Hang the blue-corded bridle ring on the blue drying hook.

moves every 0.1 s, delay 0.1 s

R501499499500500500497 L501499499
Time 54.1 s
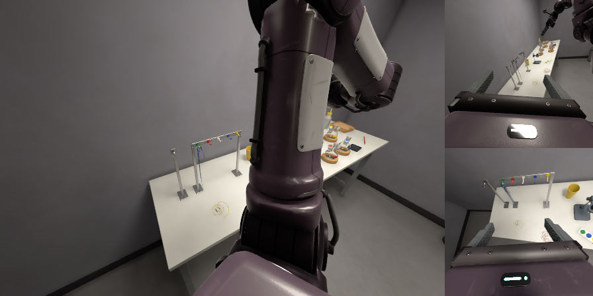C534 R541565372446573542575519563110e522487305 L410552265550513586578536449110e408589154

R498501500
R494503502500500499486e494499497
R486507506499501497500e489497491
R476510511499502496477e483497490 L500500498
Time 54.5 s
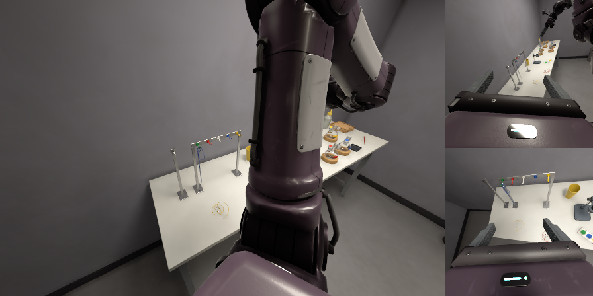C534 R538566373447574541575518563098e521486305 L410552265550513586578536449110e407589154

R467514515498503495500e471501497
R462518517498503494485e462506503
R459520519498503493500e459510503
R459520519498504493485e460512502
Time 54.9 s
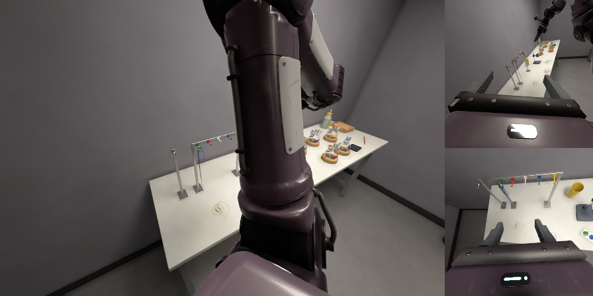C534 R523574381455580541579514560067e510487303 L410552265550513586578536449110e408589154

R460519518498504493500e462513501
R460518518498504494490
R459518519498503494500
R459519519498503493500
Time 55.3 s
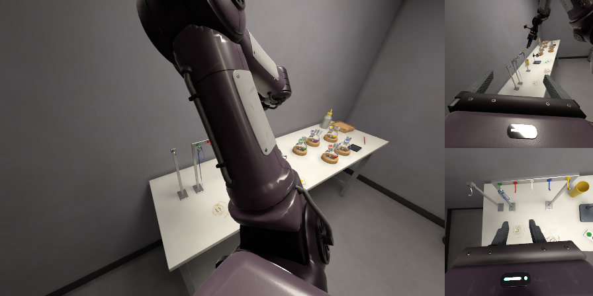C534 R505583389466585540583508555044e494493304 L410552265550513586578536449110e408589154

R458520519498504493500
R458518519498504494500
R462517517499503494500e480517504
R467515515499502495500
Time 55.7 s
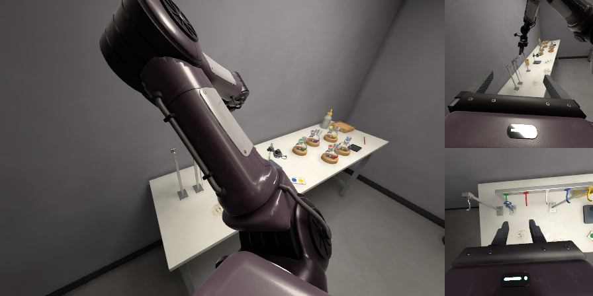C534 R486592398477590538587501550044e481501305 L411552265550513586578536449110e408589153

R476510511499502496500
R485506506
R493503502500500499500
R499500500
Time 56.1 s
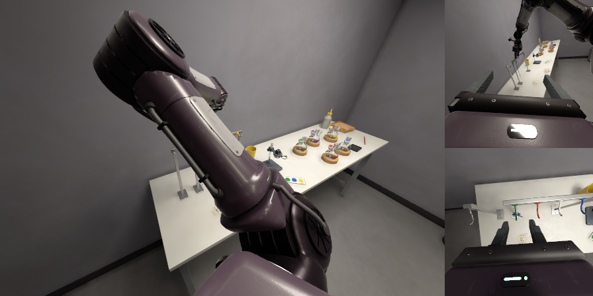C534 R476596402483591537588497548044e476506307 L411552264550513586578536449110e408589153

hold
hold
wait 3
R502498499
hold
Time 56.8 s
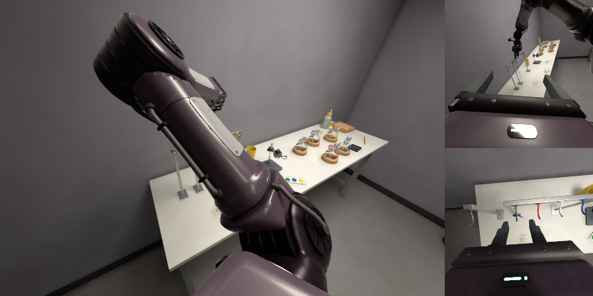C534 R476596403483591537587497548044e476506307 L411552265550513586578536449110e408589153

hold
hold
R499504501
R496509503
R493517506
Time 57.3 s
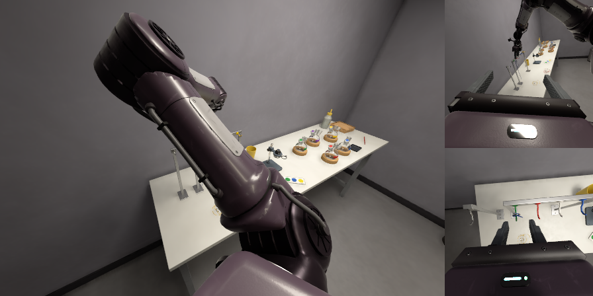C534 R476597403483591537587497548044e476507308 L411552265550513586578536449110e408589154

R492523509
R494524509
R496520507500500500500
R499513505
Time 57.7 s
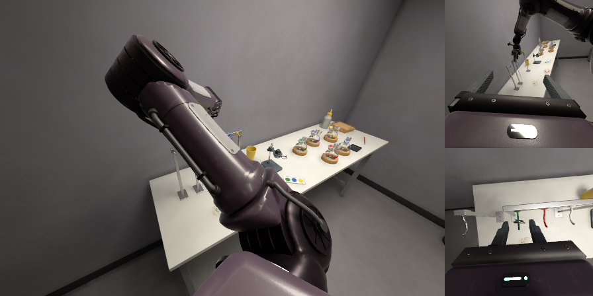C534 R473606407483592537587497548044e474512313 L411552265550513586578536449110e408589153

R500508502
R500503500
hold
hold
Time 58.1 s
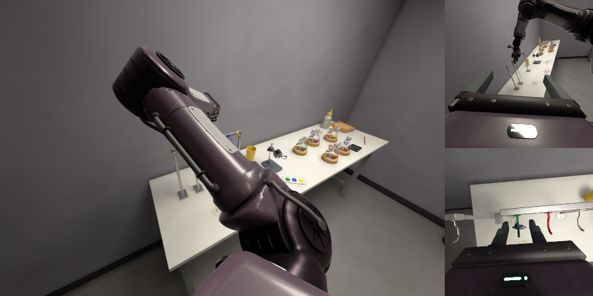C534 R472611408483592537587496548044e473515315 L411552264550513586578536449110e408589153

R500499499500500500477
hold
hold
hold
hold
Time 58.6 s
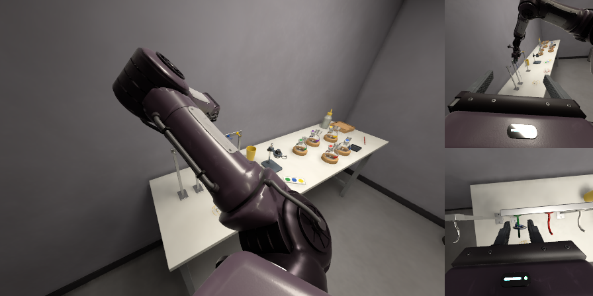C534 R472611408483592537587496548030e473515315 L411552264550513586578536449110e408589153

hold
hold
R501499499500500500494
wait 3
R502496497
R502493496
R503492493
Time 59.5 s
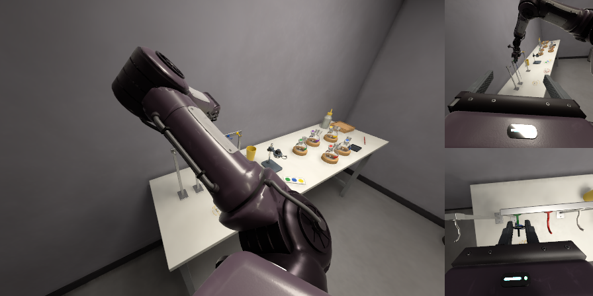C534 R472610408484592537588496548025e473514315 L411552264550513586578536449110e408589153

R505493491
R506493490
R506492490
R505490489e502492491
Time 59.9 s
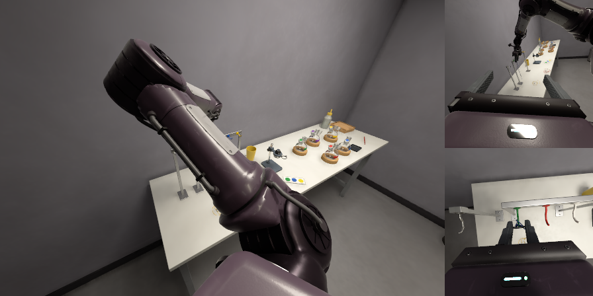C534 R474607405483592537587496548025e473512312 L411552265550513586578536449110e408589153

R504486488
R503478488
R502473489
R501478492
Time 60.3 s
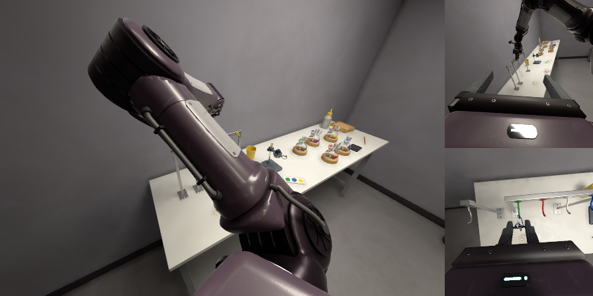C534 R475599400483591537587496548025e474508306 L411552265550513586578536449110e408589153

R500486495
R500493498
hold
hold
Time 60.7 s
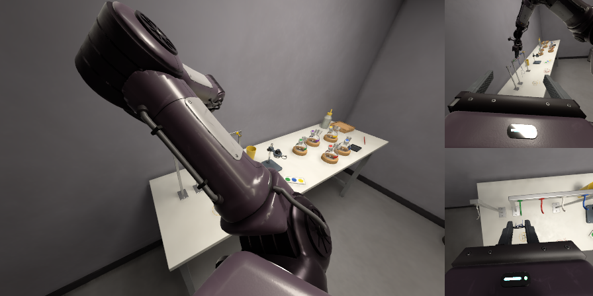C534 R475594398484592537587496548025e475505303 L411552265550513586578536449110e408589154

hold
hold
hold
hold
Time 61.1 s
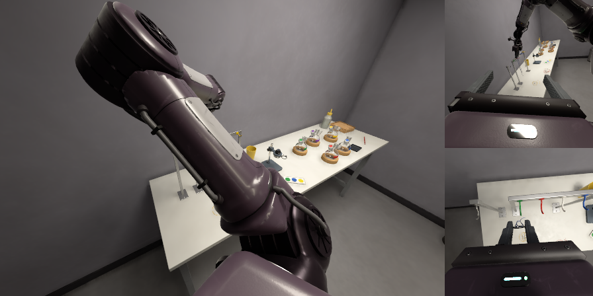C534 R475594398483592537587496548025e475505302 L411552265550513586578536449110e408589154

hold
hold
hold
hold
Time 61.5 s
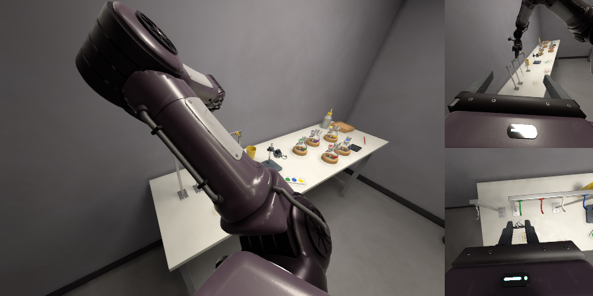C534 R475594398484592537587496548025e475505303 L411552265550513586578536449110e408589154

hold
hold
hold
hold
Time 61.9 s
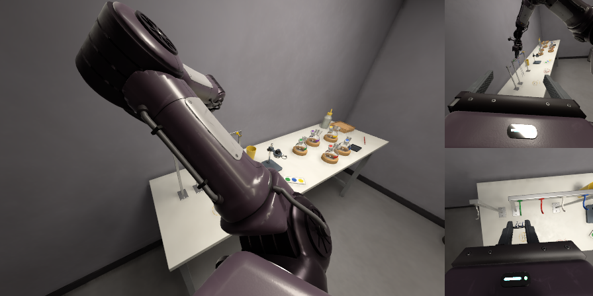C534 R475594398484592537587496548025e475505303 L411552265550513586578536449110e408589154

hold
hold
hold
hold
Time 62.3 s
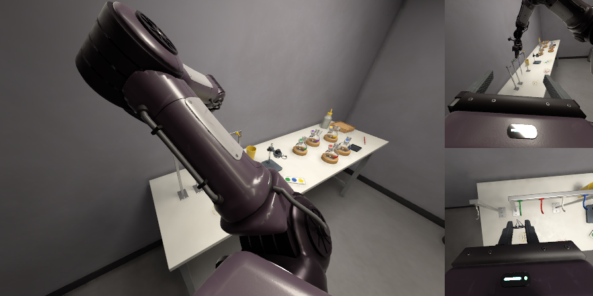C534 R475594398484592537587496548025e475505303 L411552265550513586578536449110e408589154

hold
hold
hold
hold
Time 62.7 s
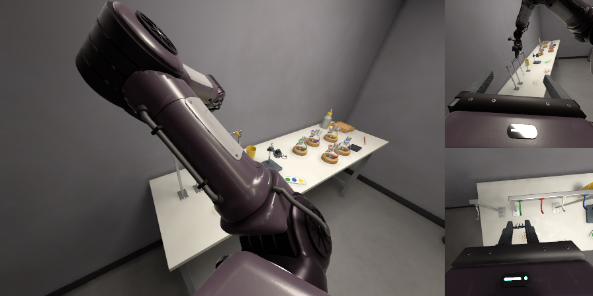C534 R475594398484592537587496548025e475505303 L411552265550513586578536449110e408589154

hold
hold
hold
hold
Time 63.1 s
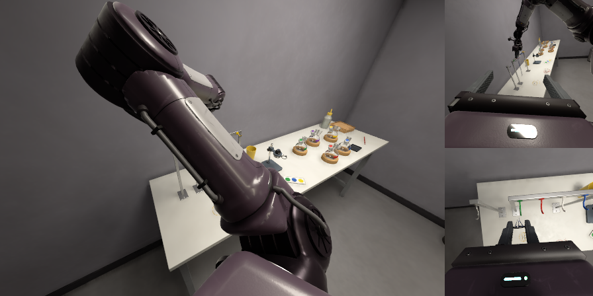C534 R475594398484592537587496548025e475505303 L411552265550513586578536449110e408589154

hold
hold
hold
hold
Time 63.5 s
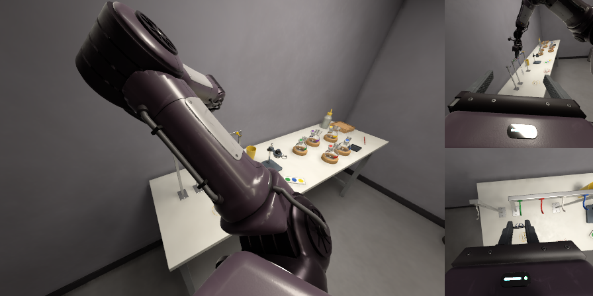C534 R475594398484592537587496548025e475505303 L411552265550513586578536449110e408589154

hold
hold
hold
hold
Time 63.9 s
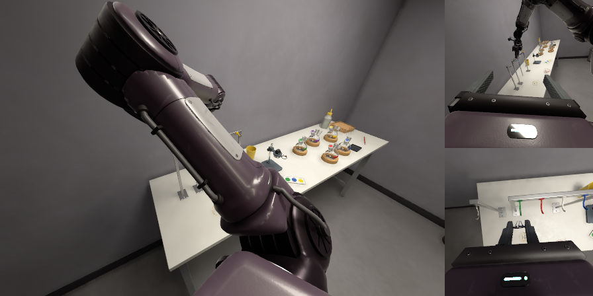C534 R475594398484592537587496548025e475505303 L411552265550513586578536449110e408589154

hold
hold
hold
hold
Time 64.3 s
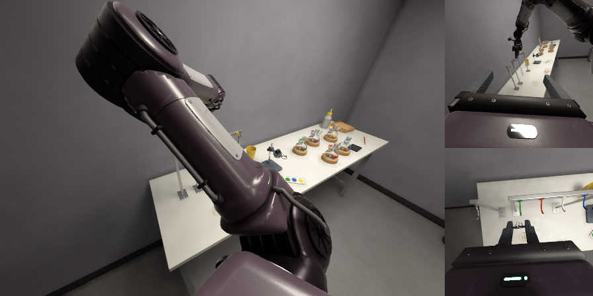C534 R475594398484592537587496548025e475505303 L411552265550513586578536449110e408589154

hold
hold
R505500501
R511501504
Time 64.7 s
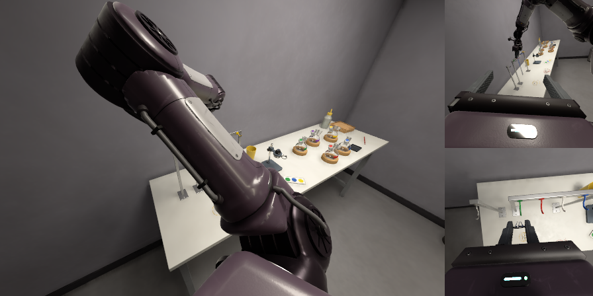C534 R475594398483592537587496548025e475505303 L411552265550513586578536449110e408589154

R520504509501500499500
R528506514502500498500
R536508518
R542510520502500499500
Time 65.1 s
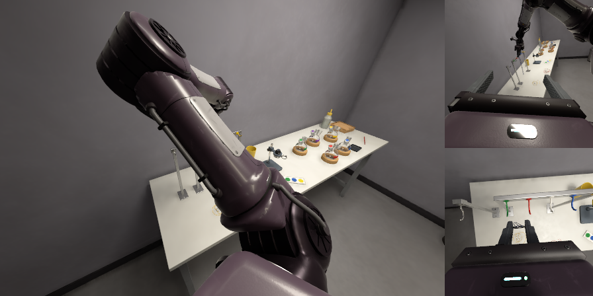C534 R485596404485591538587494548025e476506308 L411552265550513586578536449110e408589154

R545511521503500498500e515507528
R544510521503500497500e517507528
R540508520502500498500
R534508519502499498500
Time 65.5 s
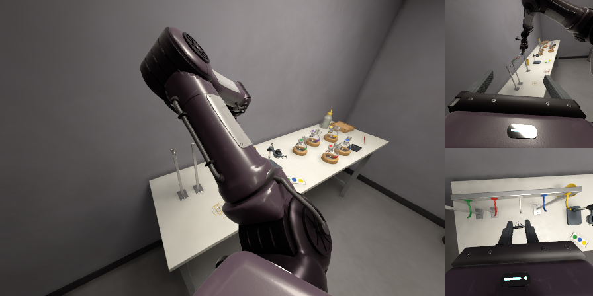C534 R503602413488591541587490548025e483509320 L411552264550513586578536449110e408589153

R527507519
R519505518
R512503514
R506502509
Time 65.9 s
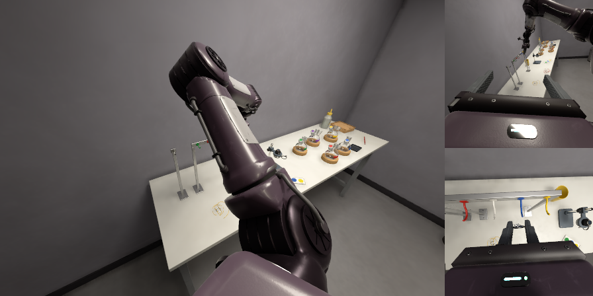C534 R514605422489590542586488549025e490513330 L411552265550513586578536449110e408589153

R502500504
hold
hold
hold
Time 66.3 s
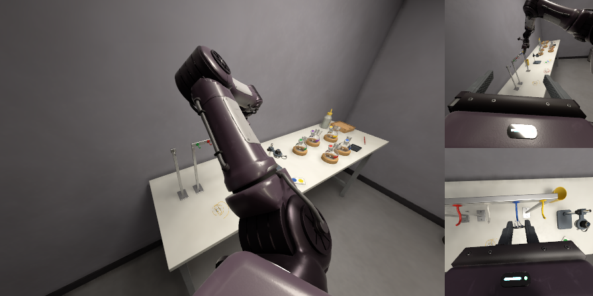C534 R515606424489590542586488549025e492514332 L411552264550513586578536449110e408589153

hold
hold
hold
hold
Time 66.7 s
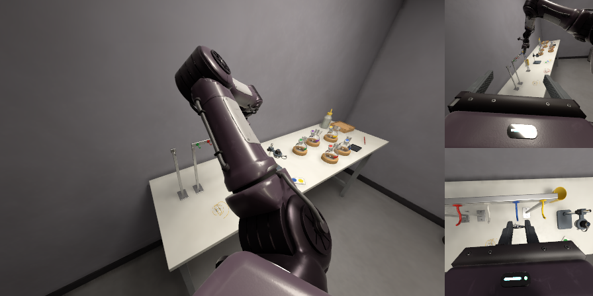C534 R515606424489590542586488549025e492514332 L411552265550513586578536449110e408589153

hold
hold
hold
hold
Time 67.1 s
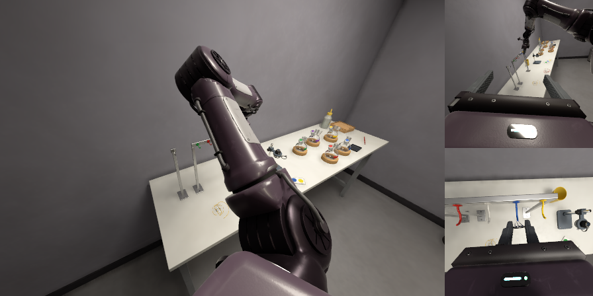C534 R515606424489590542586488549025e492514332 L411552265550513586578536449110e408589153

hold
hold
hold
hold
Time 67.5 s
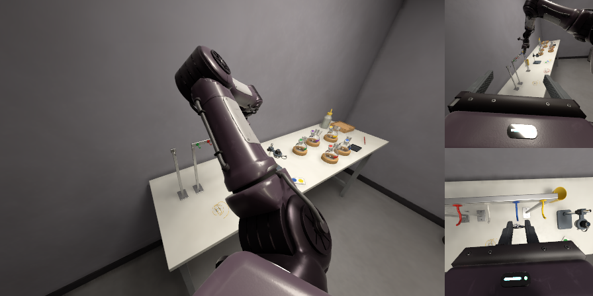C534 R515606424489590542586488549025e492514332 L411552265550513586578536449110e408589153

hold
hold
hold
hold
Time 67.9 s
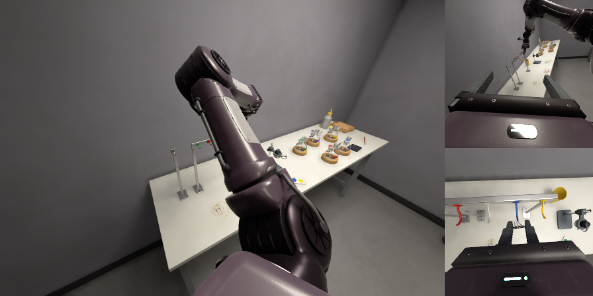C534 R515606424489590542586488549025e492514332 L411552265550513586578536449110e408589153

hold
hold
hold
hold
R498500501
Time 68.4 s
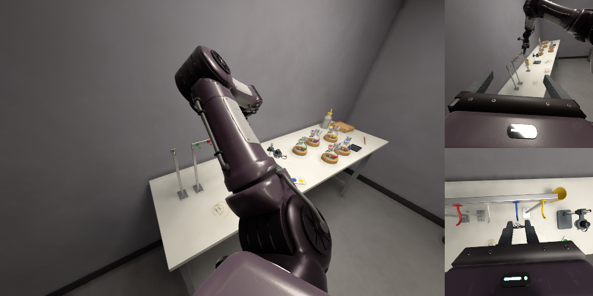C534 R515606424489590542586488549025e492514332 L411552265550513586578536449110e408589153

R496501503500501500500
R496502505
R496503506
R496504506
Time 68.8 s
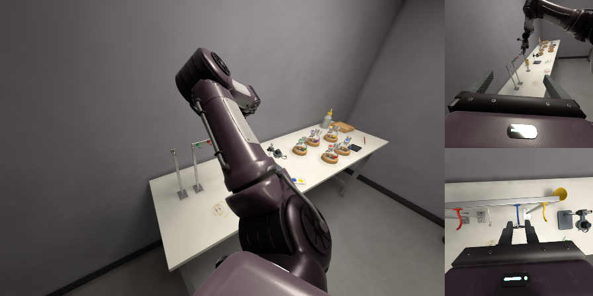C534 R513607426489590542587488548025e492515333 L411552265550513586578536449110e408589153

R496504506
R497504505
R498504504
R498503502
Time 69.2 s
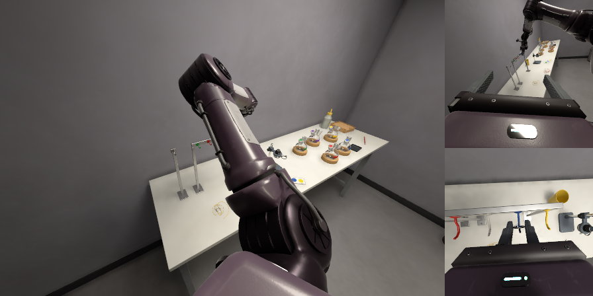C534 R511609429489590542587488548025e493518335 L411552265550513586578536449110e408589153

R499503500
R500502499
hold
hold
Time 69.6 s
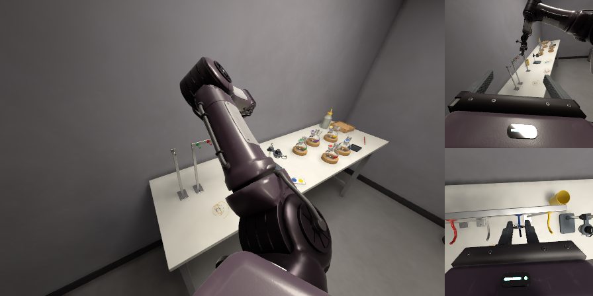C534 R511611430489590542587488548025e493519336 L411552264550513586578536449110e408589153

hold
hold
hold
hold
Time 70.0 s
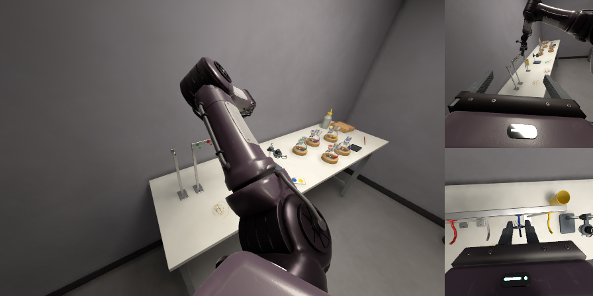C534 R511611430489590542587488548025e493519336 L411552264550513586578536449110e408589153

hold
hold
hold
hold
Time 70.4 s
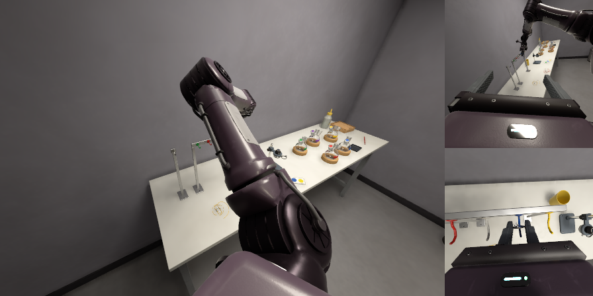C534 R511611430489590542587488548025e493519336 L411552265550513586578536449110e408589153

hold
hold
hold
hold
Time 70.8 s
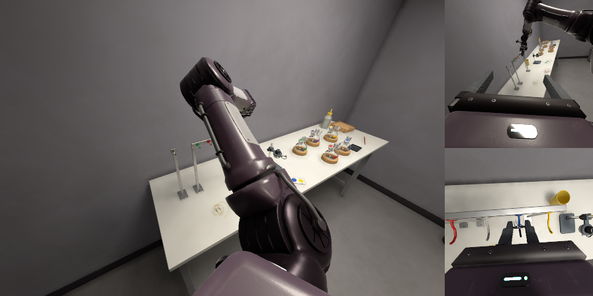C534 R511611430489590542587488548025e493519336 L411552265550513586578536449110e408589153

hold
hold
hold
hold
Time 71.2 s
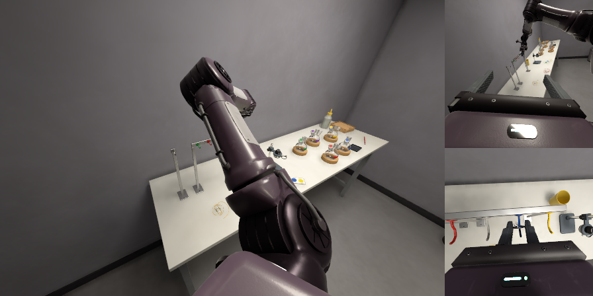C534 R511611430489590542587488548025e493519336 L411552265550513586578536449110e408589153

hold
hold
hold
hold
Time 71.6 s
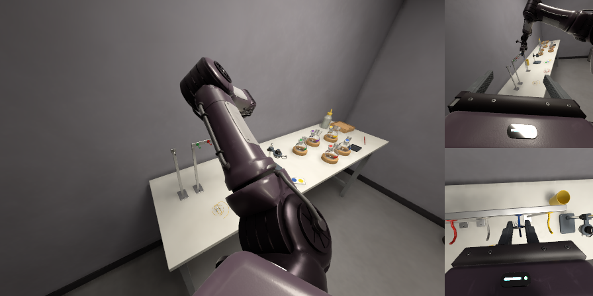C534 R511611430489590542587488548025e493519336 L411552265550513586578536449110e408589153

hold
hold
hold
hold
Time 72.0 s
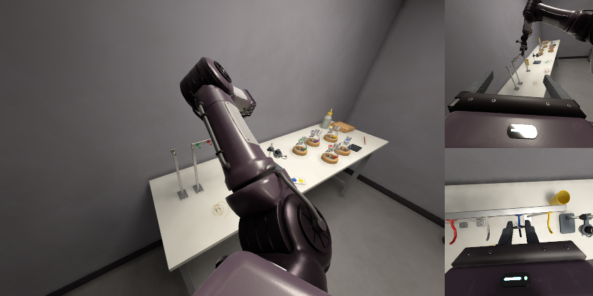C534 R511611430489590542587488548025e493519336 L411552265550513586578536449110e408589153

hold
hold
hold
R501499498500500500519
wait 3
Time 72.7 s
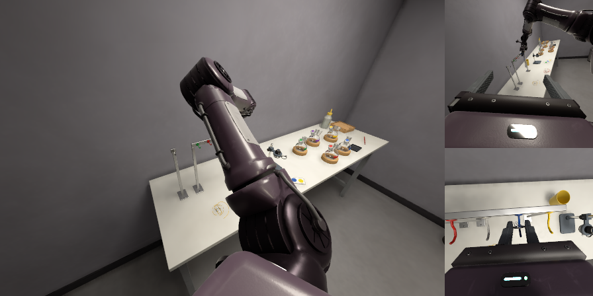C534 R511611430489590542587488548025e493519336 L411552265550513586578536449110e408589153

R500499499
hold
R501498498
R501494496
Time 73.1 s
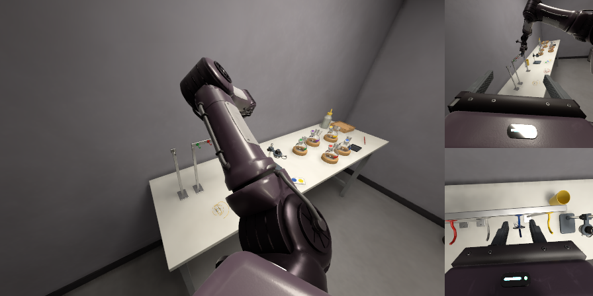C534 R511611430489590542587488548044e493519336 L411552265550513586578536449110e408589153

R501489494
R503483491
R504476487
R507471480
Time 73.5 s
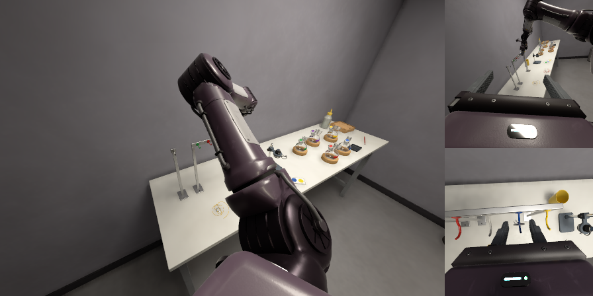C534 R511607428489590542587488548044e493517334 L411552264550513586578536449110e408589153

R508468477
R508471477e499481482
R507476480e500485484
R506483487
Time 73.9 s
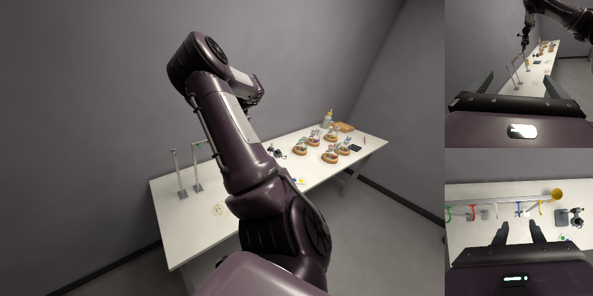C534 R514594420489590542587488548044e491508326 L411552264550513586578536449110e408589153

R504489492
R502495496
hold
hold
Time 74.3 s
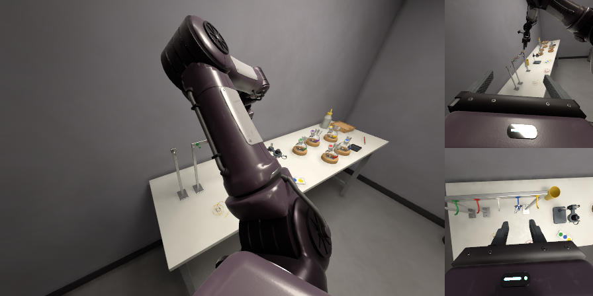C534 R516589416489590542587488548044e491505322 L411552265550513586578536449110e408589154

hold
hold
hold
hold
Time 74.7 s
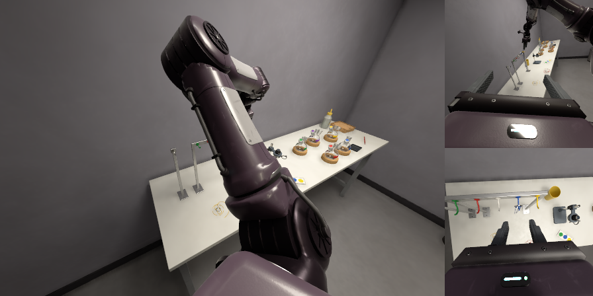C534 R516589416489590542587488548044e491505322 L411552265550513586578536449110e408589153

hold
hold
hold
hold
